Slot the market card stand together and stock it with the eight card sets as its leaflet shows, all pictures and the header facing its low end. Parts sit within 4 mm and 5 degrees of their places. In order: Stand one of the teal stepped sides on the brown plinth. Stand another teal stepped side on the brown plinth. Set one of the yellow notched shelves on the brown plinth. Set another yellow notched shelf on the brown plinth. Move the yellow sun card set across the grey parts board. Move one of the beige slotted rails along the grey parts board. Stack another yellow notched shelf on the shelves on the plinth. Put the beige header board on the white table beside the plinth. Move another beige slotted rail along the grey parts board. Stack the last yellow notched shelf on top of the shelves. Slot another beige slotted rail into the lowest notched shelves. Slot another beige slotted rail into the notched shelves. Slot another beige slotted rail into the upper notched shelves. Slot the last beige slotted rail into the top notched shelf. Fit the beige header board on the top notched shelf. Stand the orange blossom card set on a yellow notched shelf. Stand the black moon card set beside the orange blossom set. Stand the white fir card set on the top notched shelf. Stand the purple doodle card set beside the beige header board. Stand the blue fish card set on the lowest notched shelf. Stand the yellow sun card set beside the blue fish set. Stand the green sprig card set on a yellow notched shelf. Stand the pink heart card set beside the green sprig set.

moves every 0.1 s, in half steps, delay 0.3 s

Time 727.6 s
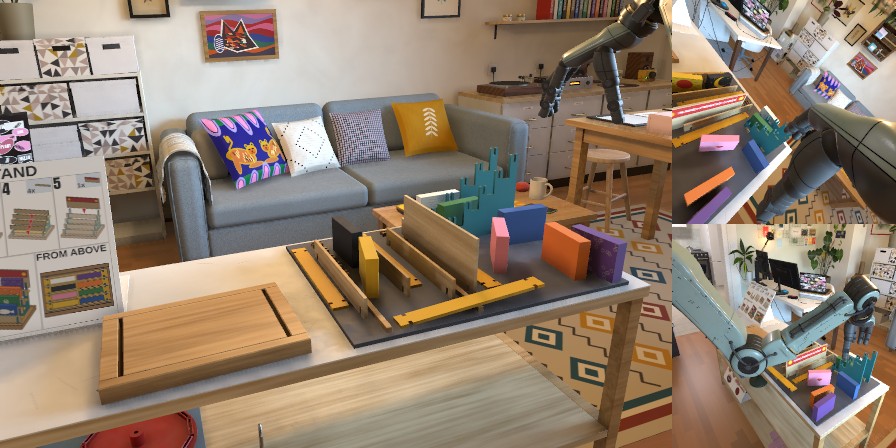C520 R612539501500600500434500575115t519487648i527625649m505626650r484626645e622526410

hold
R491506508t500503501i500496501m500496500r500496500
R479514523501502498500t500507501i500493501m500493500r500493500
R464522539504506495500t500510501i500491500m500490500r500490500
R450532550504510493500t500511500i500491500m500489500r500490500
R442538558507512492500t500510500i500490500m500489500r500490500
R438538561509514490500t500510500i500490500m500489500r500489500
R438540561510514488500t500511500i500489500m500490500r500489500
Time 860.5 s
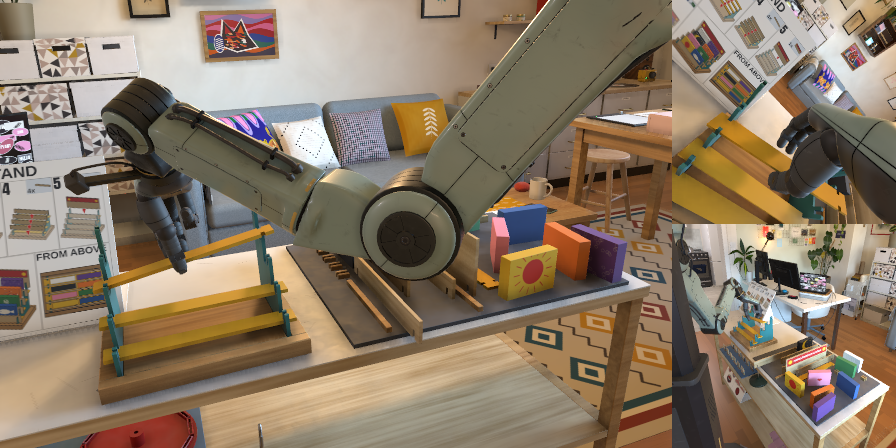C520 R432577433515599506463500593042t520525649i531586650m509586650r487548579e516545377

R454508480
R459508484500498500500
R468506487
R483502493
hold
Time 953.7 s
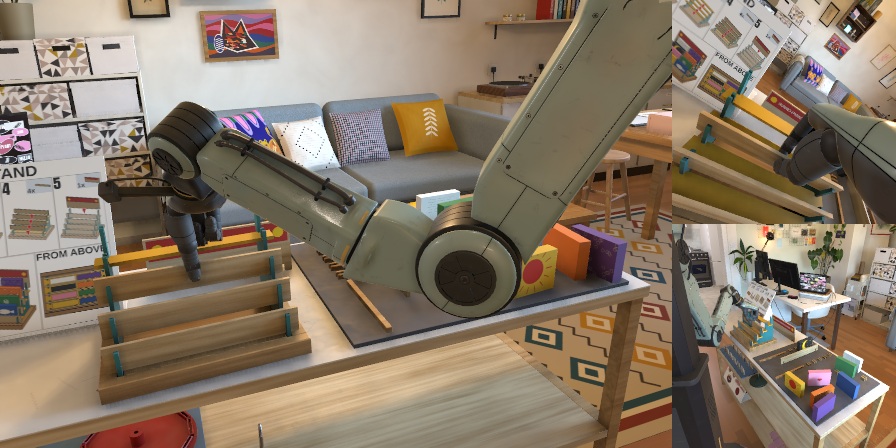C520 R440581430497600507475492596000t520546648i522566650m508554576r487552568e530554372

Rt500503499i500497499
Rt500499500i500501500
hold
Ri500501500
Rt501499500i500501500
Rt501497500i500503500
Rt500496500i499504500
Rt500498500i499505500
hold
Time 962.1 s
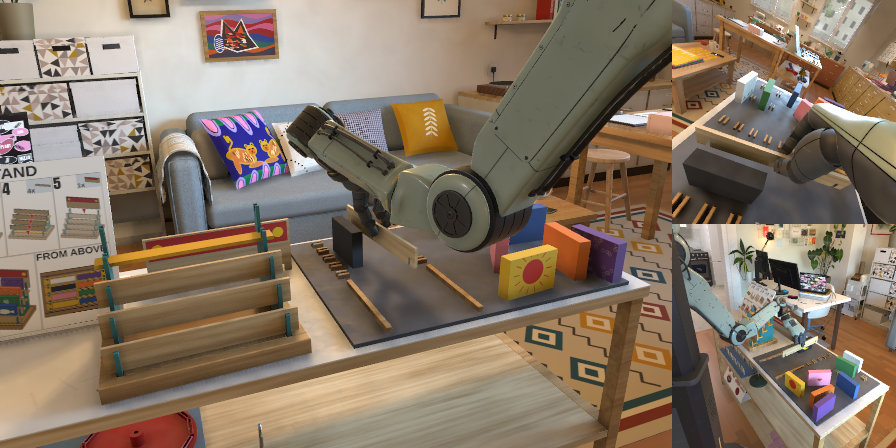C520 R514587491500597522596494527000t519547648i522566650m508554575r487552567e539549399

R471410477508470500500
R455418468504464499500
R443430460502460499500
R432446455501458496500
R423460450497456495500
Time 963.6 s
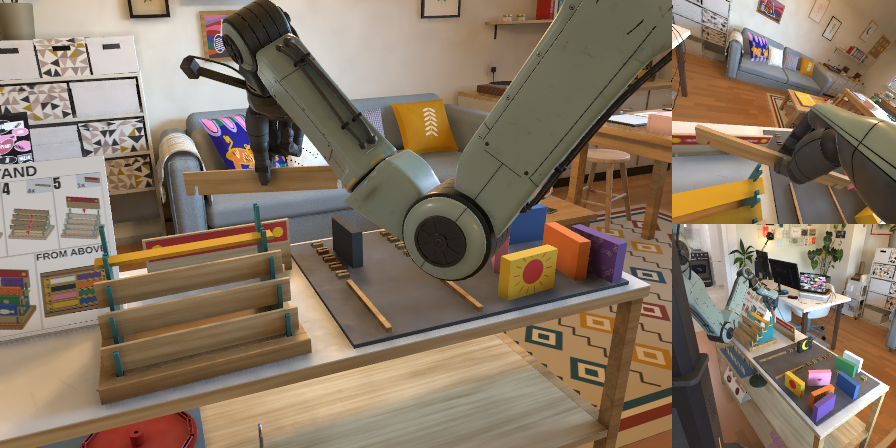C520 R462552456485598509516494599000t519547648i522566650m508554575r487552567e529550384

R427518452501470504500
R439522459501478504500
R455528470501484504500
R470534481501488504500
R484534491
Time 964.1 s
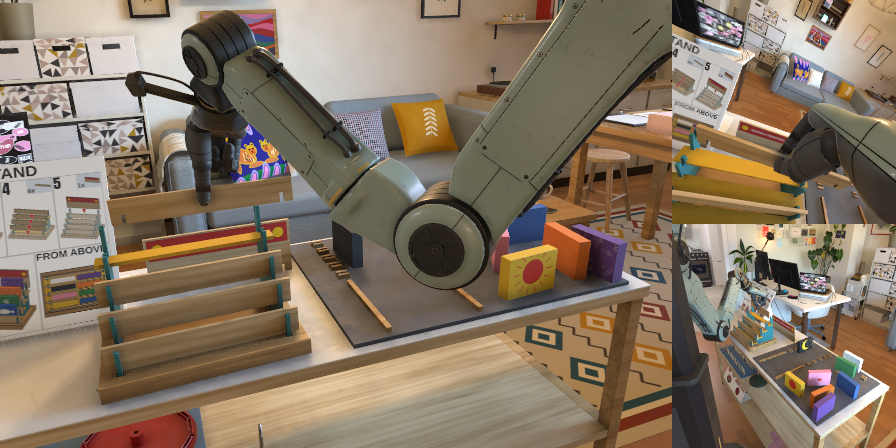C520 R441556441480598504485493599000t519547649i522566651m508554575r487552567e526550379

R494532498499498502500
R500520500
R502506501
hold
hold
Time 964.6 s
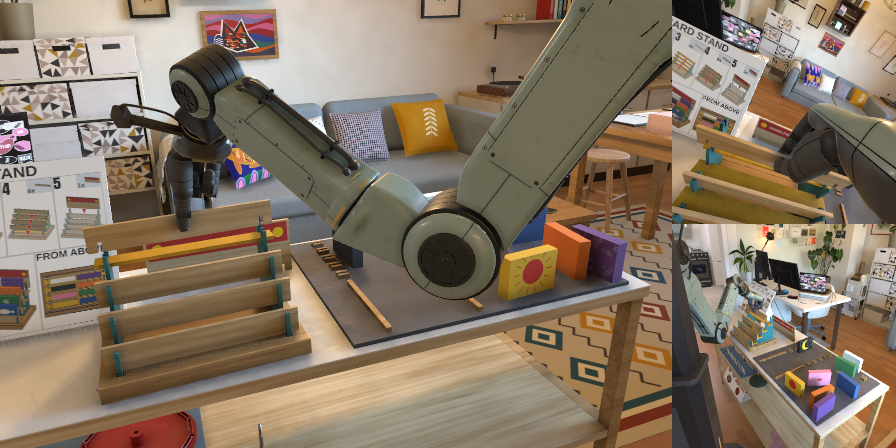C520 R436564439479598503479492597000t519547649i522566651m508554575r487552567e528552377

hold
R499502502501498502500
R501504502
R502508501
R500512500
R500516500
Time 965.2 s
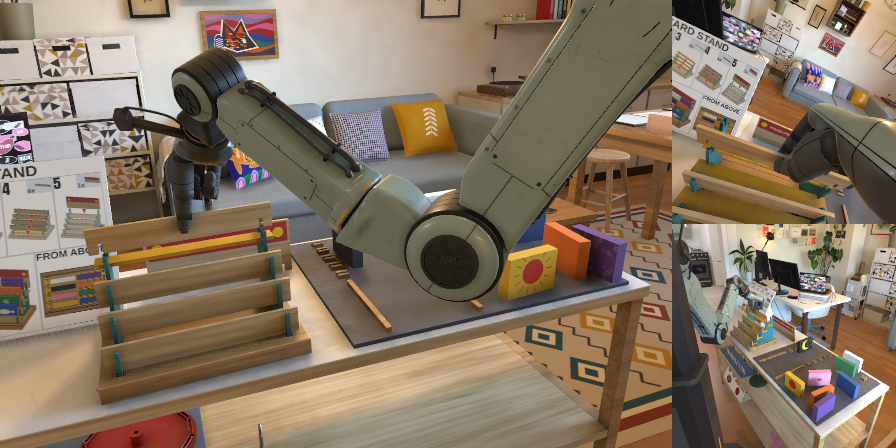C520 R436565439478597504478491597000t519547649i522566651m508554575r487552567e529553377

R500516500
R502514501
R502512501
R502508501
R502506501
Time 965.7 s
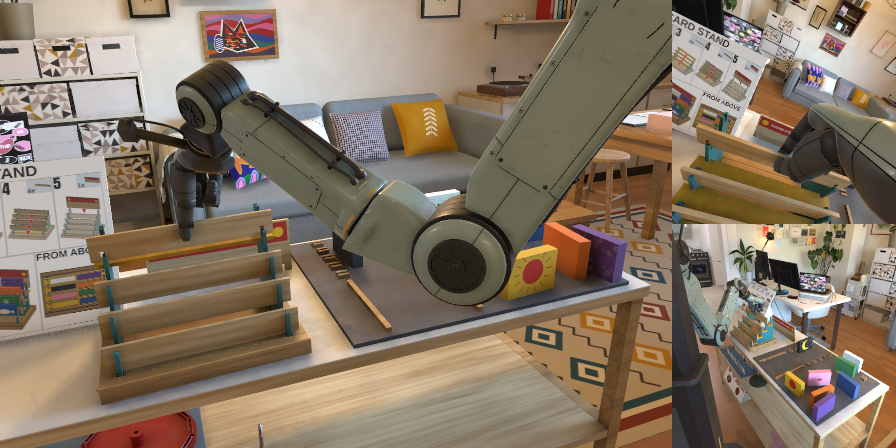C520 R436568439478597504478491597000t519547649i522566651m508554575r487552567e531553376

R502508501
R502508501
R500504500
hold
hold
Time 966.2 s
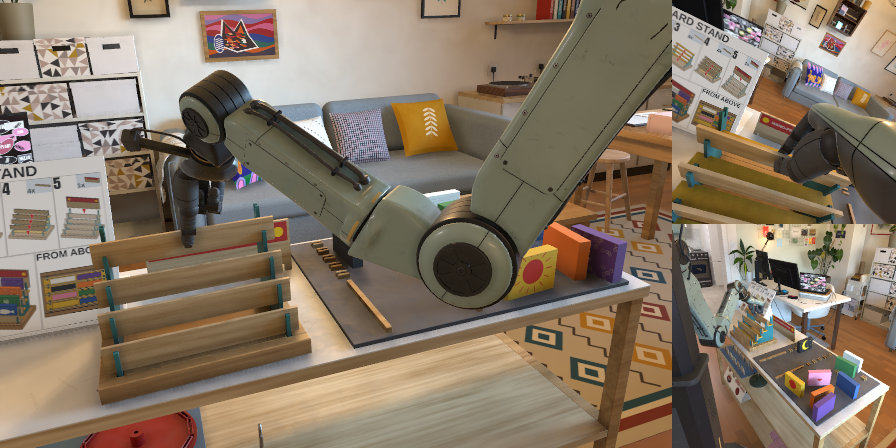C520 R437571439477597504478491597000t519547649i522566651m508554575r487552567e532554376

R500506500
R500512500499500502500
R500512500
R500508500
R500504500
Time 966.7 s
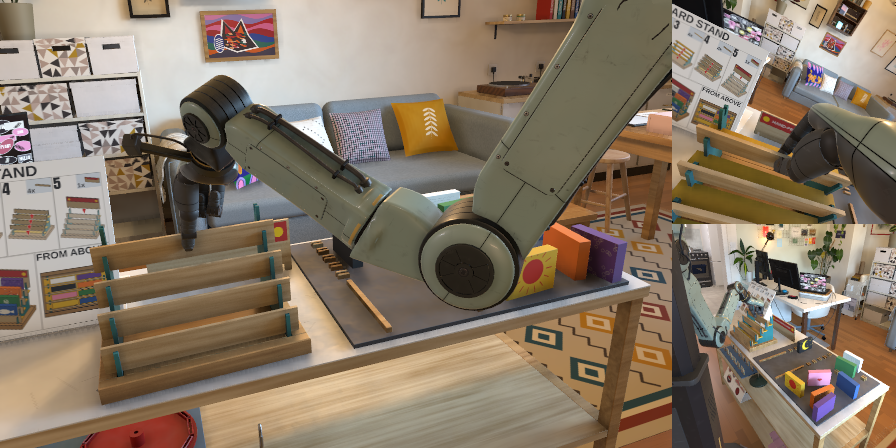C520 R437573439477597504478491597000t519547649i522566651m508554575r487552567e533554376

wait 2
Rt502507498i501493498
Rt500501500i500499500
Rt500499500i500501500
hold
Rt500499500i500501500
Ri500502500
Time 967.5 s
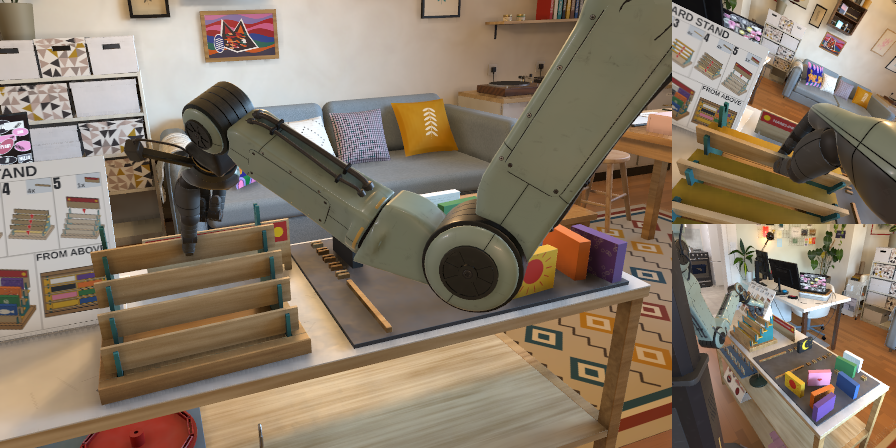C520 R437574439477597504478491597000t519545649i522567651m508554575r487552567e533555376

Rt500496500i499506500m500500501r500500501
R500502500t501493499i499508499m500500502r500498505
Rt501495499i499508499m500498508r500497508
Rm500496508r500497508
Rm500499508r500499506
Rt500501500m499501505r500500504
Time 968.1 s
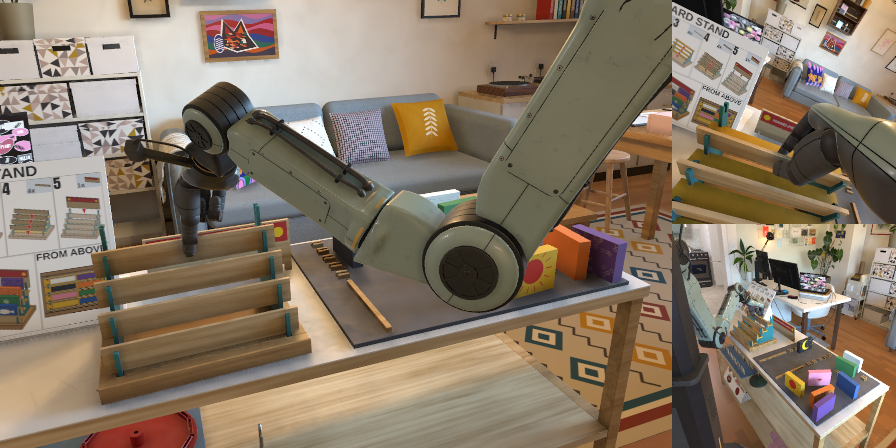C520 R437574439477597504478491597004t519540649i521572650m508554577r487551571e533555376

Rm499502504
Ri500498500m500500503
Ri500497500m500500502r500500501
Rm500500502
Ri500497500
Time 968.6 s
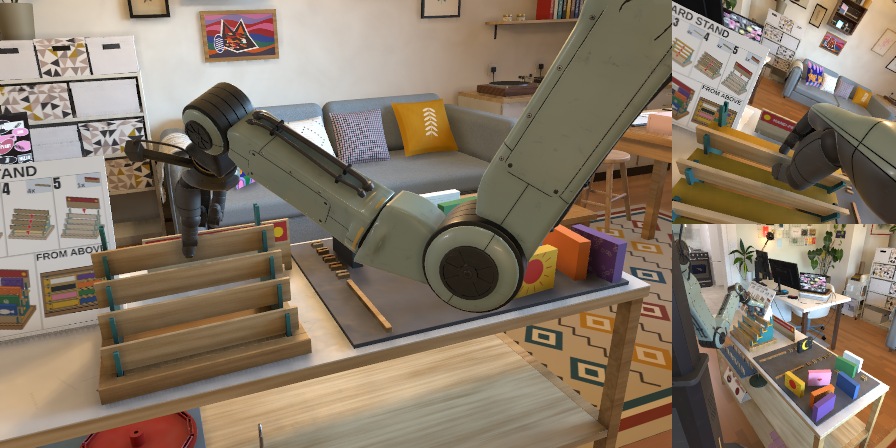C520 R437574439477597503479491597006t520540648i521577650m508553587r487549579e533555376

hold
hold
hold
R500492500i500500501
R500476500
R500464500
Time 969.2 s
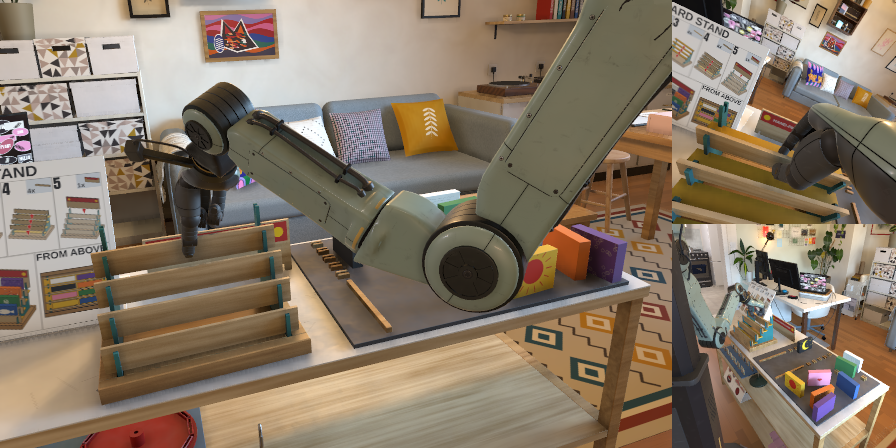C520 R437574439477597504479491597003t520540648i521573650m508553590r487549580e533555376

R501460498
R500468500
R500486500
hold
hold
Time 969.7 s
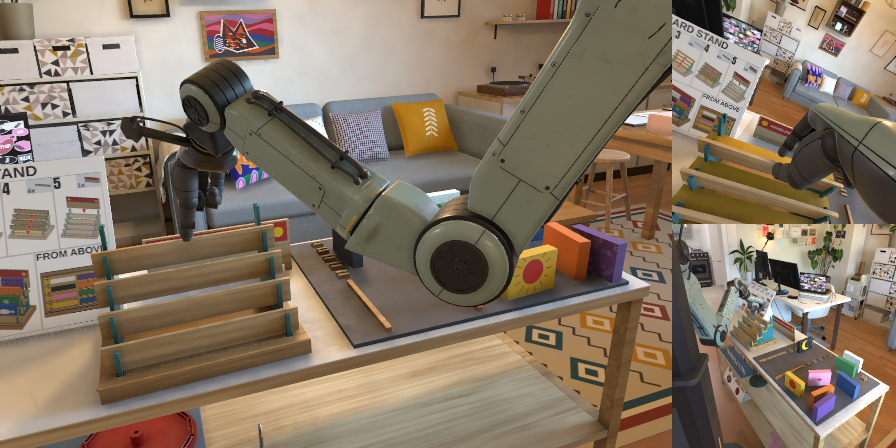C520 R437565439476597504479491597004t520540648i521573651m508553590r487549580e530553377

Ri500501500
Rt500494502i500508502m500500505
Rt499479503i499525502m499503522
Rt500463502i504533502m498527548
Rt500459499i508539498m500564552
Rt501470497i508528496m501561534
Rt500482496i506517496m502543510
